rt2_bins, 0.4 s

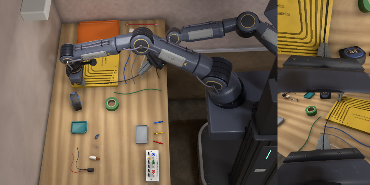R 164 527 889, -40 69 -61, 87 50 0, 2. L 126 798 875, 1 -7 -100, -100 0 -1, 1. Camera -838 413 2368, 52 7 -85, 1 -100 -8

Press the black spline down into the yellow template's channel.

0 127 138 127 130 129 126 254 128 139 129 128 128 128 255
